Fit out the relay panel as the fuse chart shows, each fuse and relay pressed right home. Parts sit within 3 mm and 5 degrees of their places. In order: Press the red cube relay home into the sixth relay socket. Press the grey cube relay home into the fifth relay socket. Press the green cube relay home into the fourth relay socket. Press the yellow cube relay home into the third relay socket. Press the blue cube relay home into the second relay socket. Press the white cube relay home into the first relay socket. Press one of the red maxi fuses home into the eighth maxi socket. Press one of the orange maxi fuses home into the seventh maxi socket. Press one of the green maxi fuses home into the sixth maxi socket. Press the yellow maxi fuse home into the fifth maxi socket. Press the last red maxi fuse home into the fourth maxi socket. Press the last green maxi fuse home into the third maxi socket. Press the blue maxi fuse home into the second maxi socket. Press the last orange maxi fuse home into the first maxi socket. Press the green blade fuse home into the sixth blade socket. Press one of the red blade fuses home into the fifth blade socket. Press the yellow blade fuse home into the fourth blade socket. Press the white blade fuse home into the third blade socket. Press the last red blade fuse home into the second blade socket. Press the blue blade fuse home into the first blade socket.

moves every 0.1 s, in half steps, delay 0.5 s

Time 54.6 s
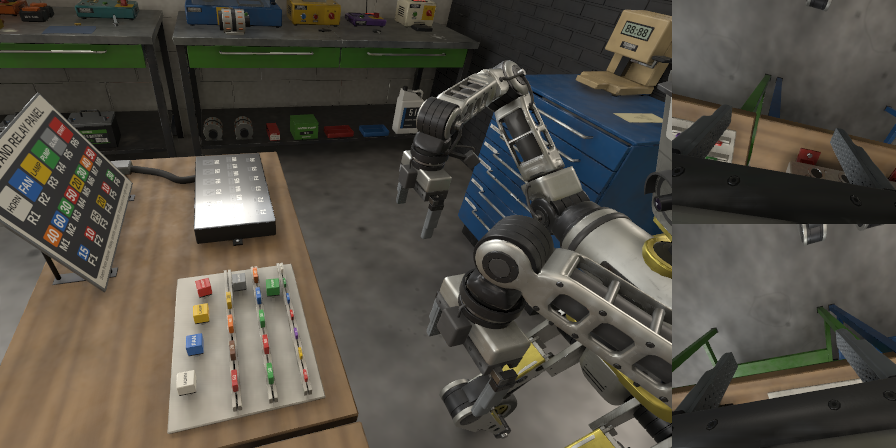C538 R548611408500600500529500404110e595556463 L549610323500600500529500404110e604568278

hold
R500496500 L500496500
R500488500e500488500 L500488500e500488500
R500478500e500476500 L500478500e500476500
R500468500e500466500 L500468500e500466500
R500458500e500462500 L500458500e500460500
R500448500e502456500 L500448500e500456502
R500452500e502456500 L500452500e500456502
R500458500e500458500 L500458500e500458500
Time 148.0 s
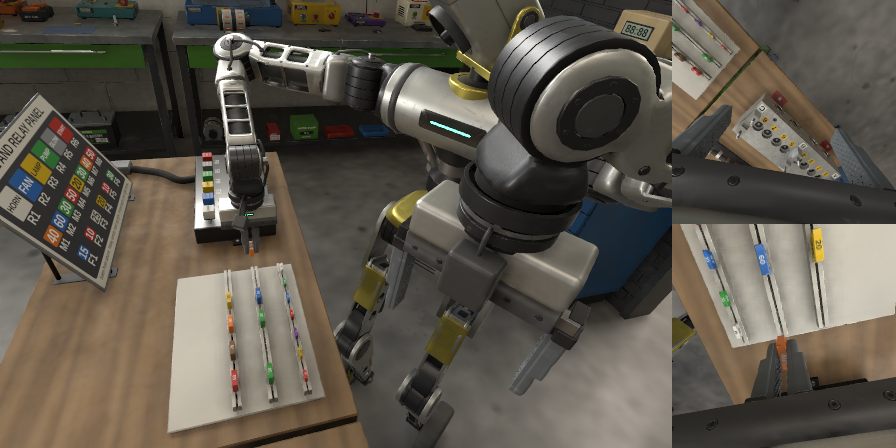C538 R462637409500600500404500473008e450556475 L530563301500600500576500435110e600525307

R455502629e588510549
R455502629e574504535
R455502629e561504525
R456500627e546502517
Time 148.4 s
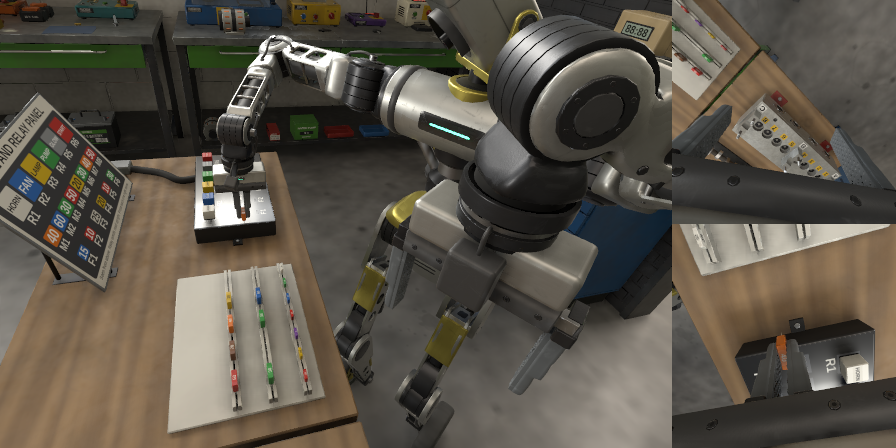C538 R453635436501600499404500473008e471562504 L530563301500600500576500435110e600525307

R456500625e531498510
R459502615e514500504
R463506602e502502500
R468508582e498500500
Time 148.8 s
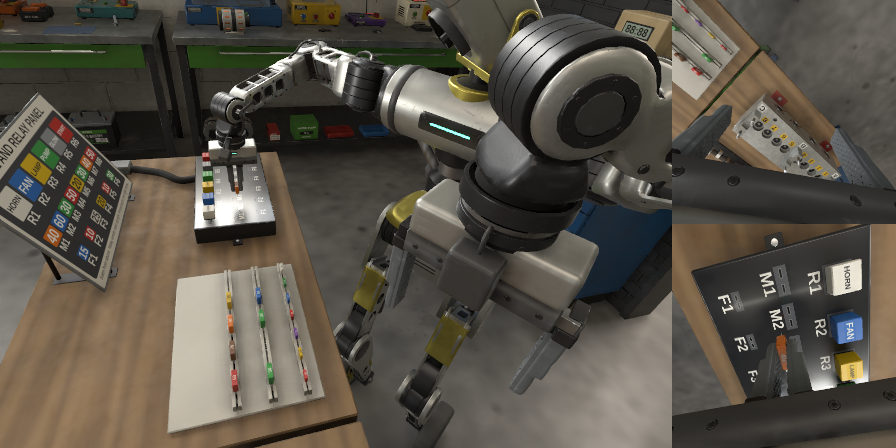C538 R444635461501600499404501473008e491565516 L530563301500600500576500435110e600525307

R475512561e490504497
R485514536
R494516517
R499510506
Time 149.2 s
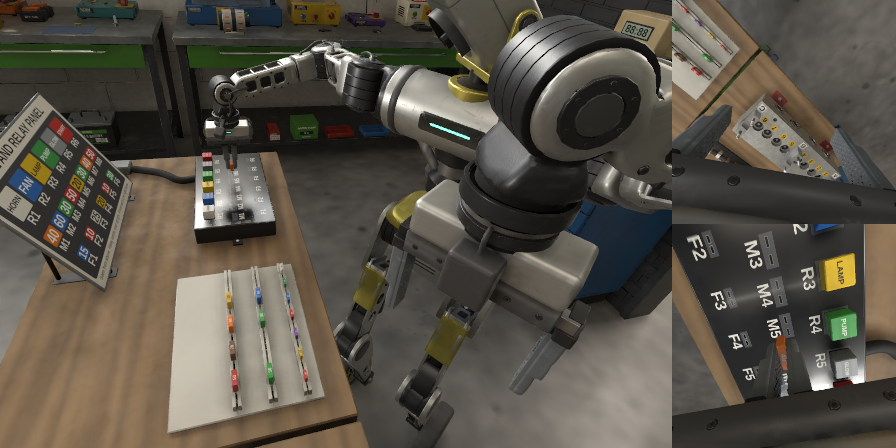C538 R435635489501600499404501473008e499566518 L530563301500600500576500435110e600525307

hold
hold
hold
R498504500
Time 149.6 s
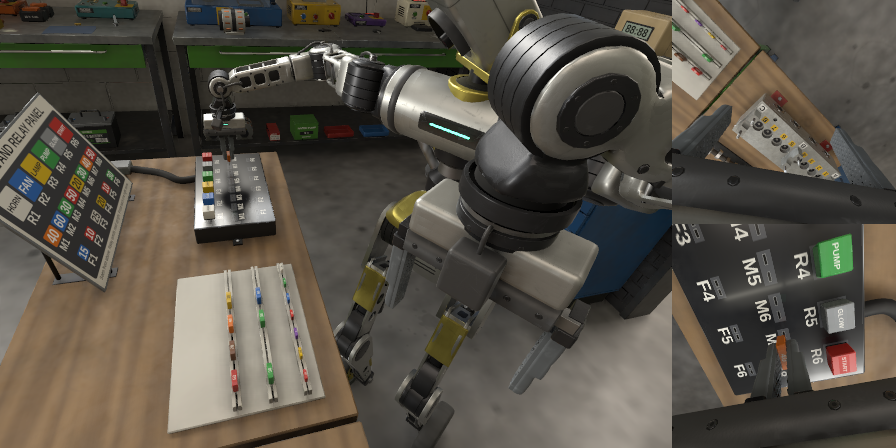C538 R429637505501600499404501473008e497566518 L530563301500600500576500435110e600525307

R498508498
R498512498
R500514500
R500516500
R500520500
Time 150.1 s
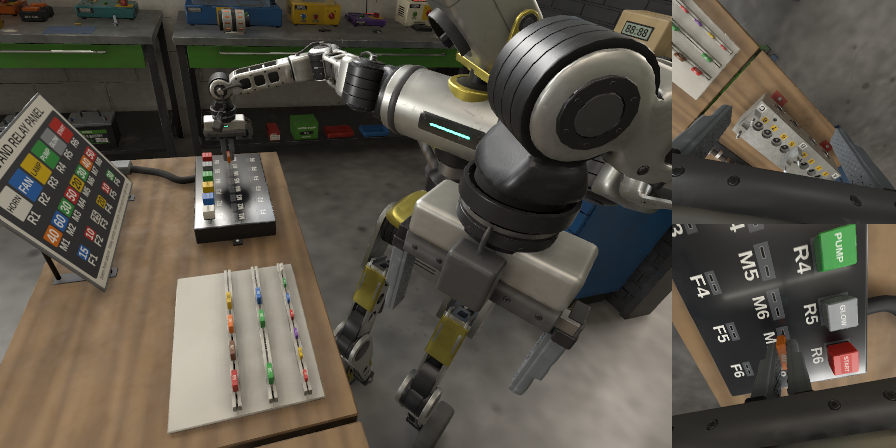C538 R428639507500600500404500473008e497567518 L530563301500600500576500435110e600525307

R500522500
R500522500
R500522500
hold
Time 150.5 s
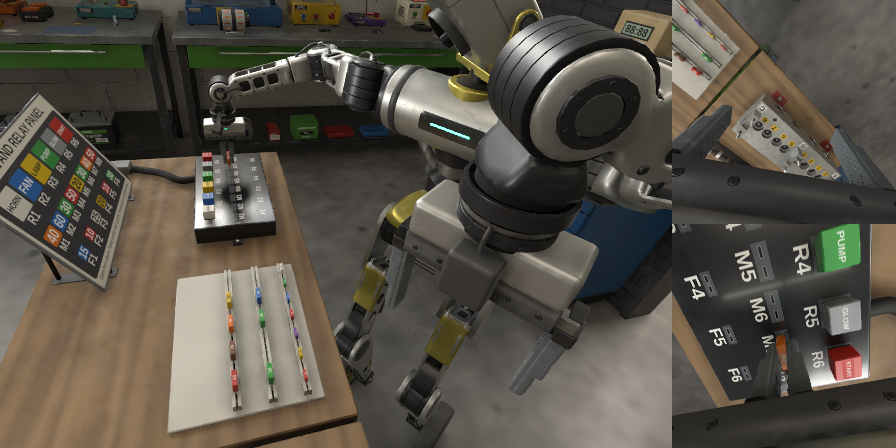C538 R428641507501600500404501473008e496567518 L530563301500600500576500435110e600525307

R500508500
R500504500
R500502500
hold
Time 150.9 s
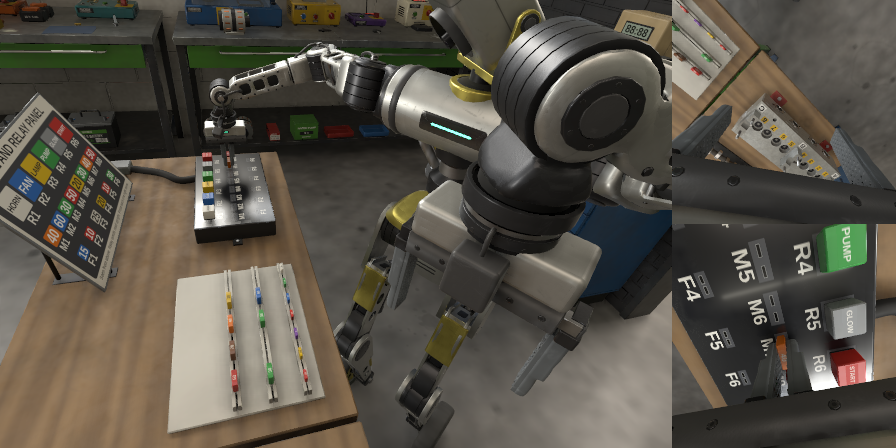C538 R428643506500600500404500473008e496567517 L530563301500600500576500435110e600525307

hold
R500500500500500500514
hold
hold
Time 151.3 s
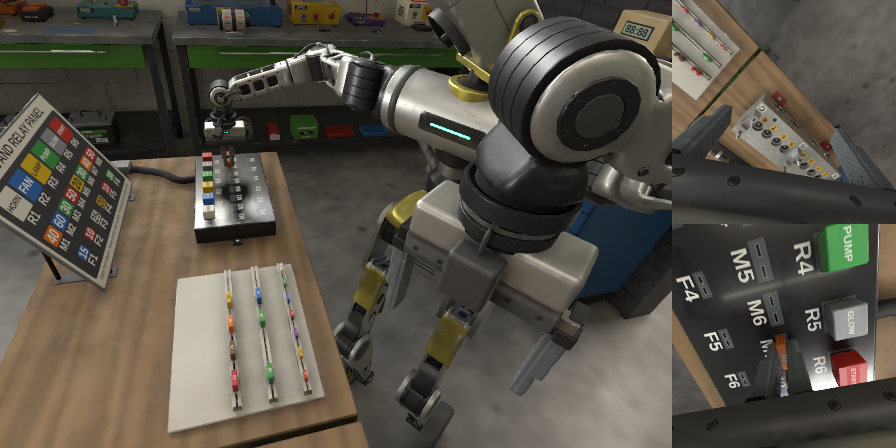C538 R428644506501600500404501473008e496567517 L530563301500600500576500435110e600525307

hold
R500498500
R500494500
R500482500e506504501
R501472494
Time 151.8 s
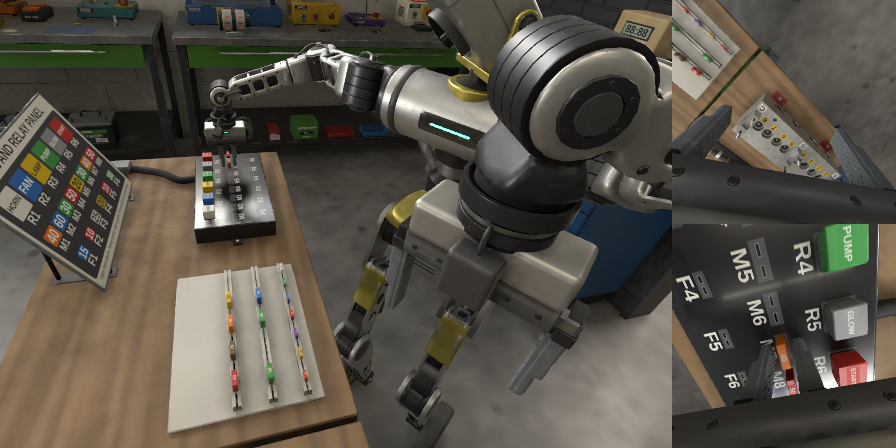C538 R428644506501600500404501473022e496567517 L530563301500600500576500435110e600525307

R511468463
R525470427
R535482398e504496503
R541494383e494500499
R540498376e477500493
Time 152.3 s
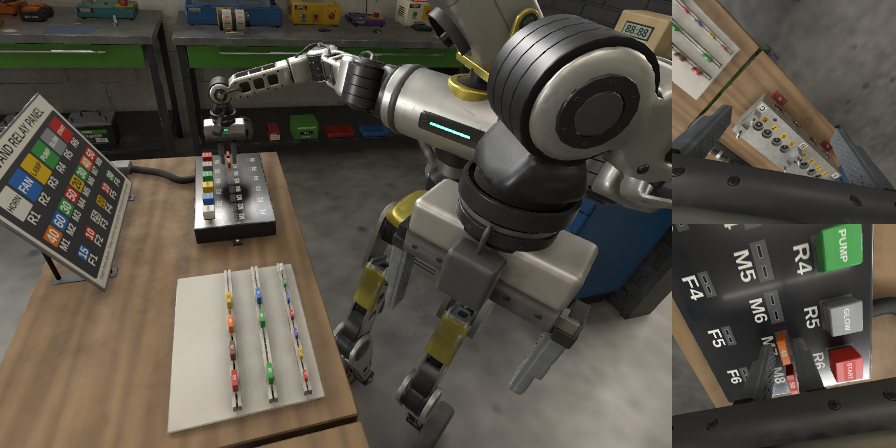C538 R428641506500600500404500473022e496567517 L530563301500600500576500435110e600525307

R540500374e465500489
R542500375e450498481
R542500375e437498473
R542500375
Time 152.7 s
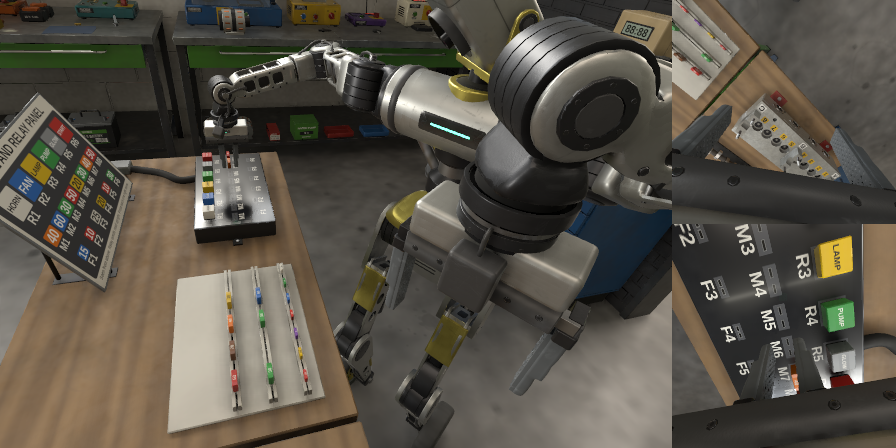C538 R434636489500600500404500473022e498565518 L530563301500600500576500435110e600525307

R542500377
R542500377
R540500376
R540500374
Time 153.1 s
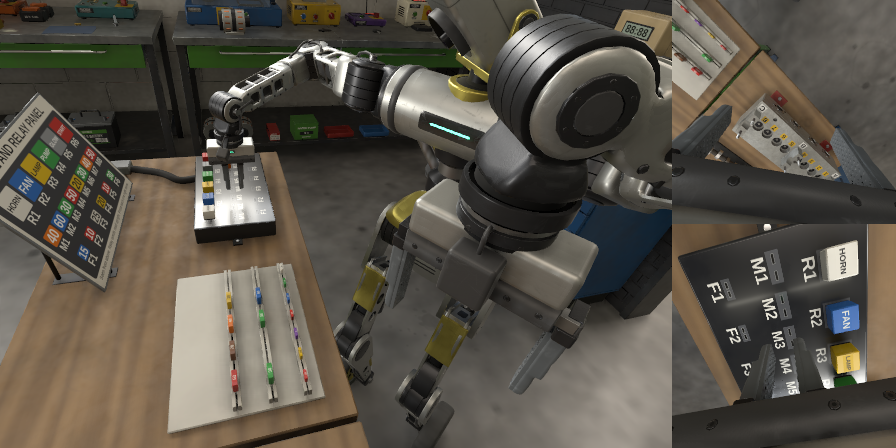C538 R442636464500600500404500473022e490565515 L530563301500600500576500435110e600525307

R542500375
R542500375
R540500374
R540500374
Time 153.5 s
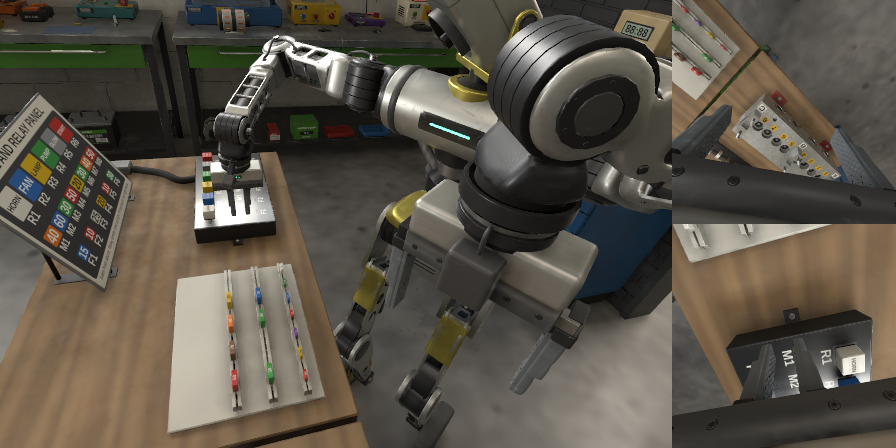C538 R453636433500600501404500473022e470562503 L530563301500600500576500435110e600525307

R540502376
R538506388
R532514402e503506391
R523524424e510508413
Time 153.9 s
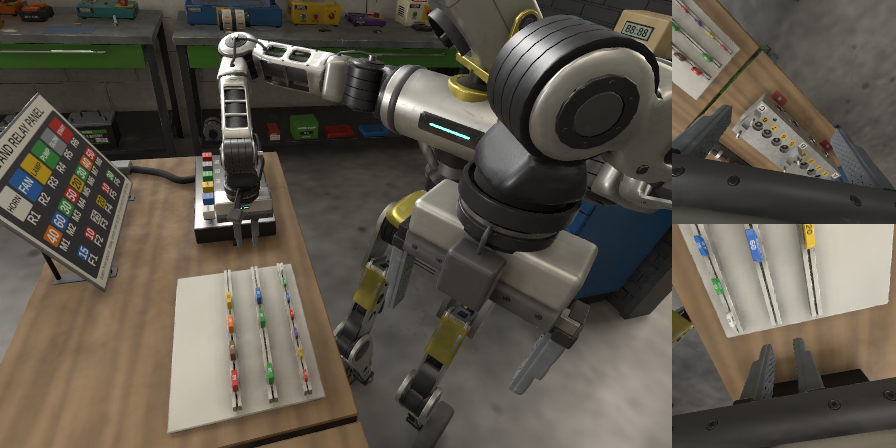C538 R462636406500600501404501473022e450556475 L530563301500600500576500435110e600525307

R516530448
R508528473
R504520488
R501512496
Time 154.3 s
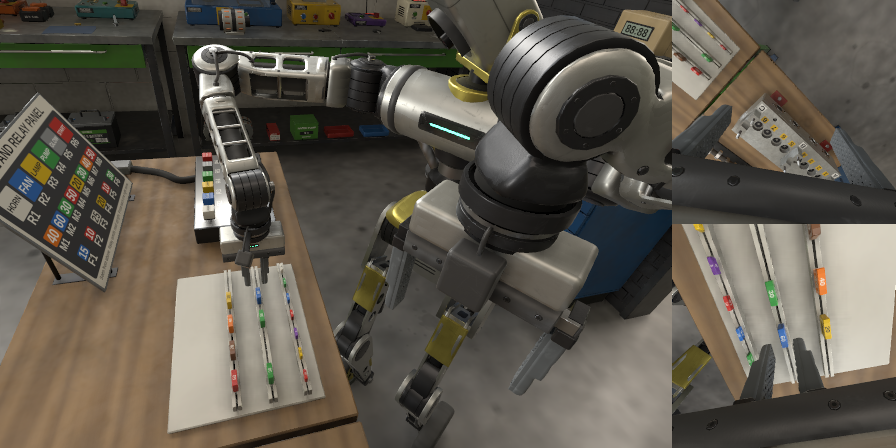C538 R471637380501600501404501473022e445556445 L530563301500600500576500435110e600525307

hold
R498500502
hold
hold
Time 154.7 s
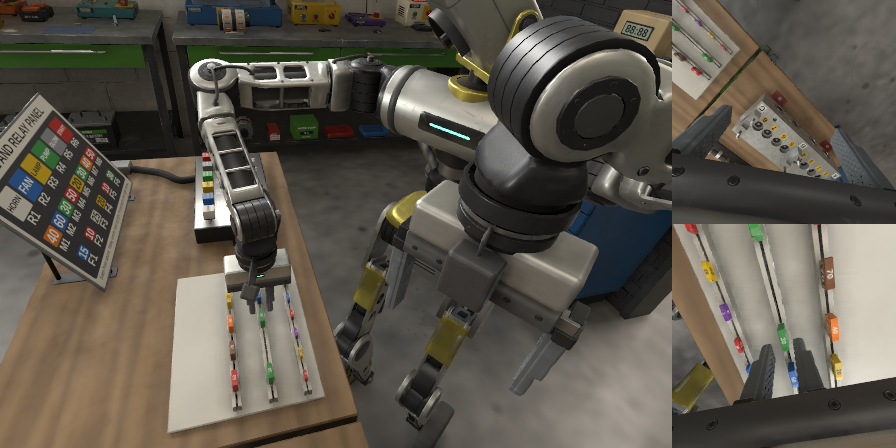C538 R474643370501600501404501473022e447558430 L530563301500600500576500435110e600525307

hold
R502512500
R502524498
R502528498
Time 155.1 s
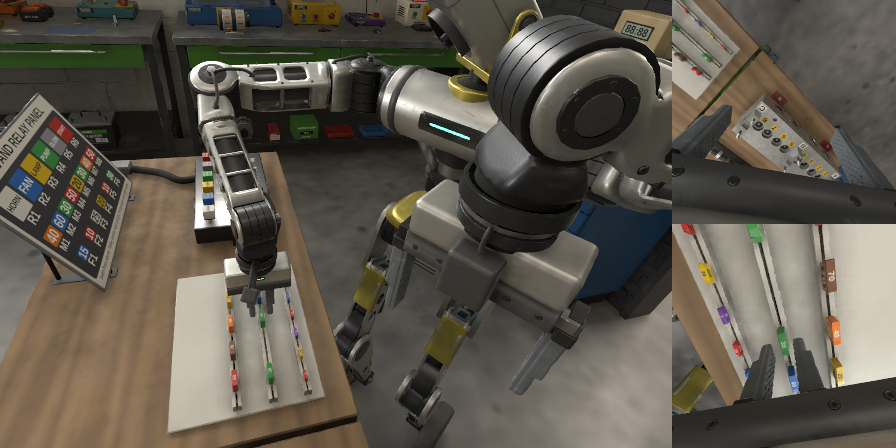C538 R474644370501600500404501473022e447559429 L530563301500600500576500435110e600525307

R500526500
R500518502
R500510500
hold
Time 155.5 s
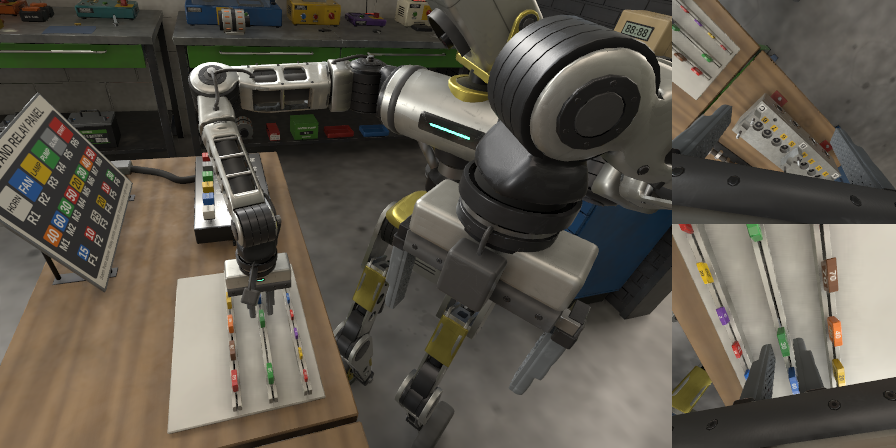C538 R474645370501600500404501473022e447560429 L530563301500600500576500435110e600525307

hold
R500500500500500502478
hold
hold
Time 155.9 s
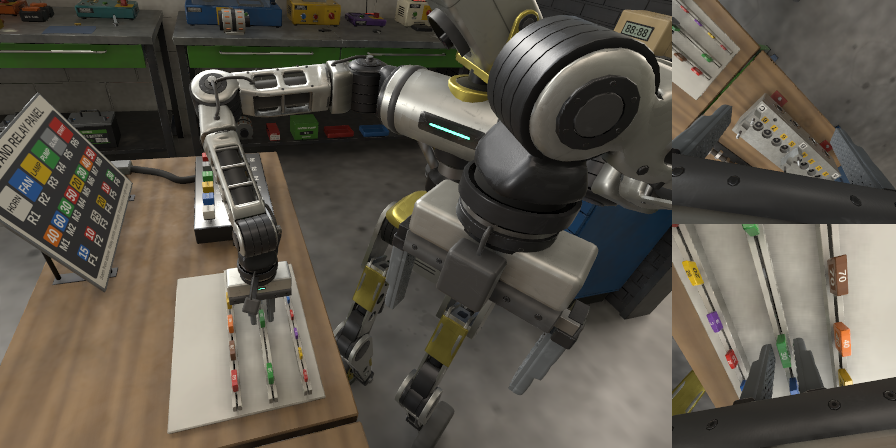C538 R474650370501600500404501473022e447562428 L530563301500600500576500435110e600525307

hold
hold
hold
R500486500
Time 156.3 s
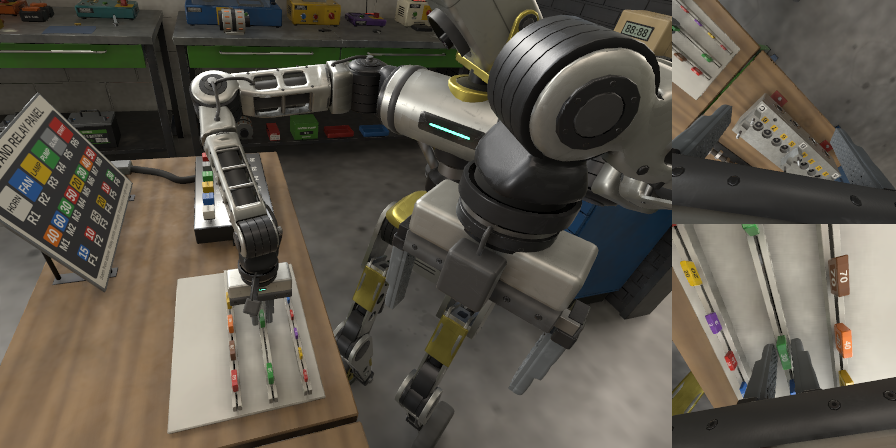C538 R474651370500600500404500473017e448563428 L530563301500600500576500435110e600525307

R500468502
R494446515
R487432536
R476444571
R465466602
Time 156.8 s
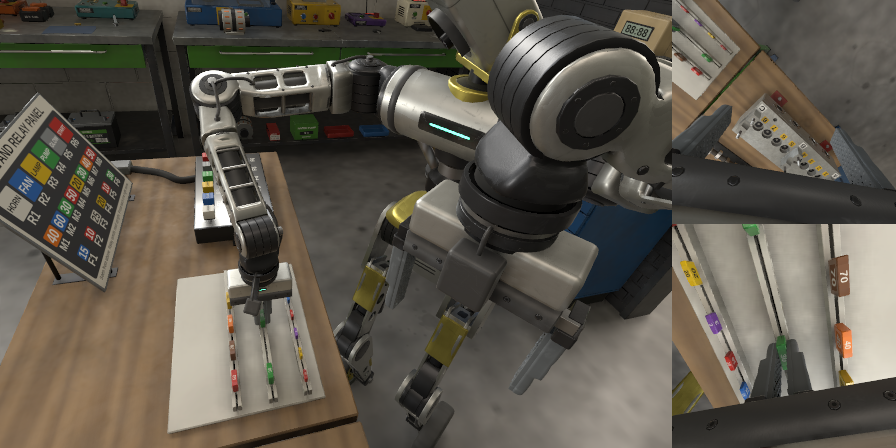C538 R474651370500600500404500473008e448563428 L530563301500600500576500435110e600525307

R459484615e501486634
R459496619
R461500620
R461502620
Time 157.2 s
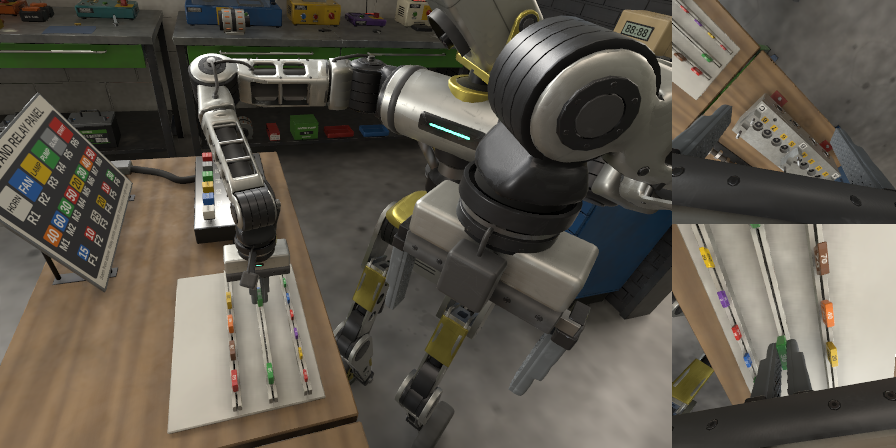C538 R473640373500600500404500473008e446557435 L530563301500600500576500435110e600525307

R459500619
R459502619e581526627
R459502619e591530612
R459500619e597528597
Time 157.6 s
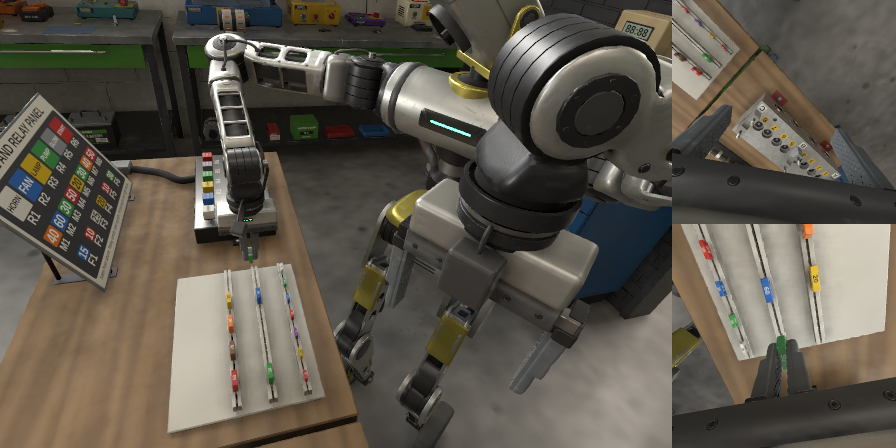C538 R464635398500600499404500473008e446554463 L530563301500600500576500435110e600524307

R459500619e596520578
R461500620e592516562
R461500620e580506546
R459500619e566502532
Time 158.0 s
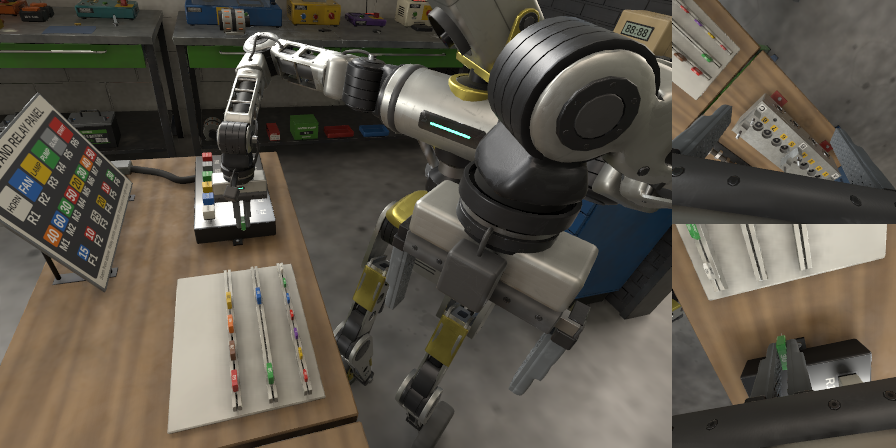C538 R454635428500600499404500473008e461558493 L530563301500600500576500435110e600525307

R459502619e557502524
R459502615e544504516
R463502606e529500510
R467504592e514502504
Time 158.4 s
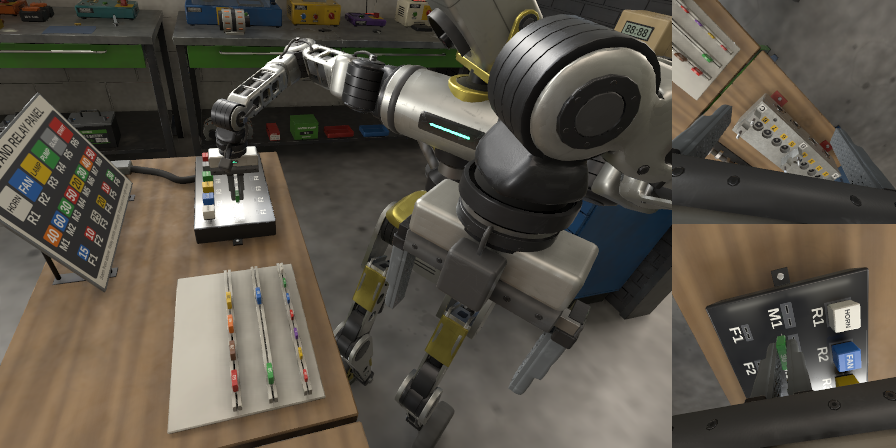C538 R446635454500600499404500473008e482564512 L530563301500600500576500435110e600525307

R475508573e504504501
R482512554
R489516533
R494516513
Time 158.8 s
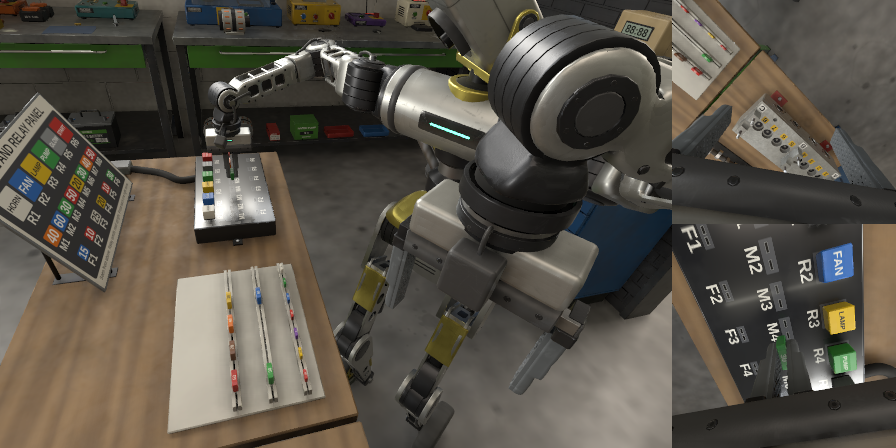C538 R438635477500600499404500473008e495564518 L530563301500600500576500435110e600525307

hold
hold
hold
R500500500
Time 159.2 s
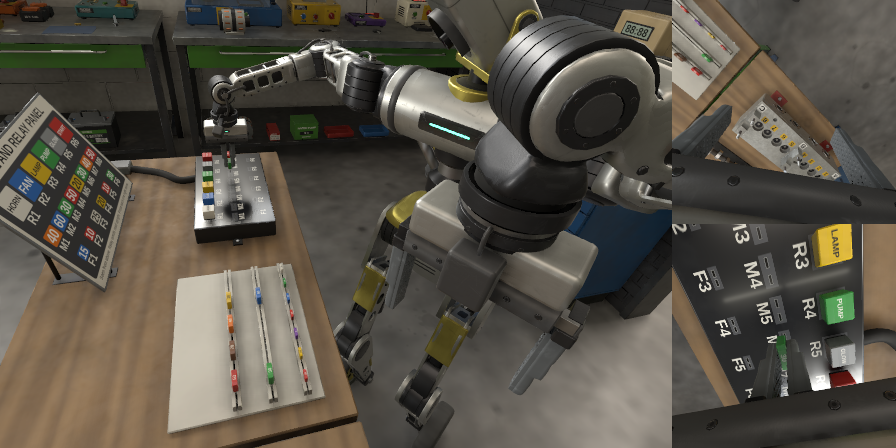C538 R432637494500600500404500473008e498565518 L530563301500600500576500435110e600525307

hold
R500504500
R498508500500500498500
R498512500
R500514500
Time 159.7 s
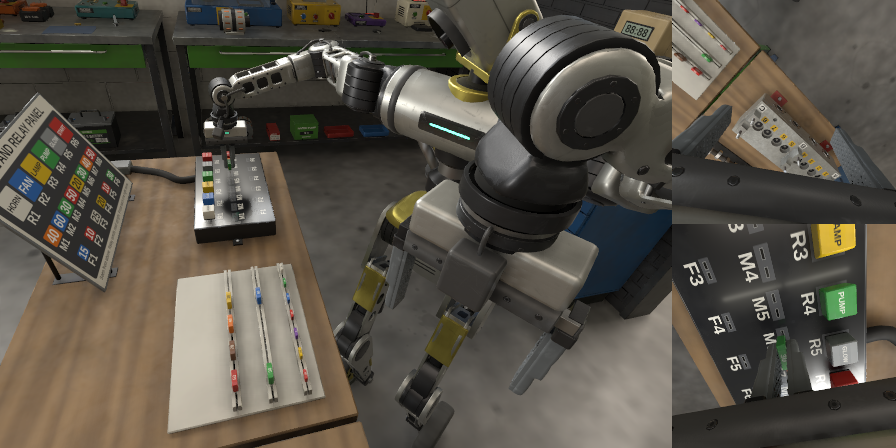C538 R431639496500600500404500473008e497565518 L530563301500600500576500435110e600525307

R500516500
R500520500
R500522500
R500522500
R500522500
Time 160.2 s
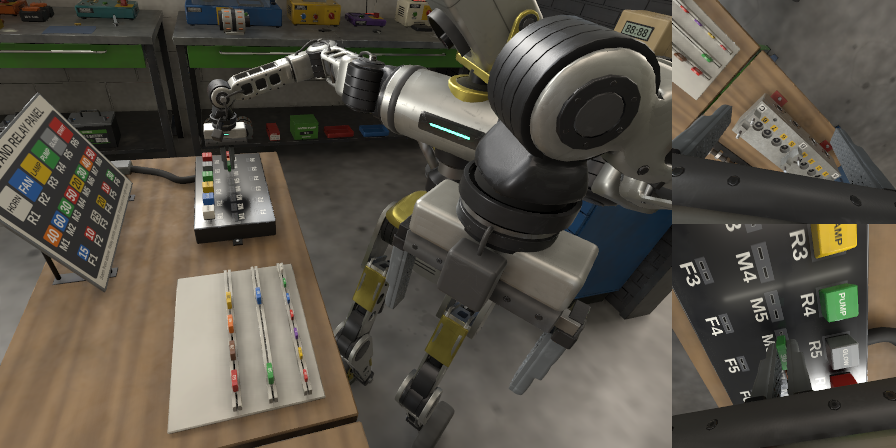C538 R431641496501600500404501473008e496565518 L530563301500600500576500435110e600525307

hold
R500508500e504508501
R500504500
R500502500
